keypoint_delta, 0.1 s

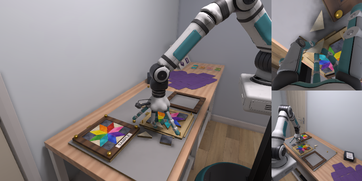R 91 447 630, 0 100 0, 55 0 84, 28, tips 0 -21 147, 110 -36 132, 13 18 147, -13 18 147, -110 -35 132. Base. Camera 520, -1 40 92, 100 3 0

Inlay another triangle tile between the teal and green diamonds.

R514508517505500505498499498t500501499i500500500m499499499r501499500l500500500 B500500500
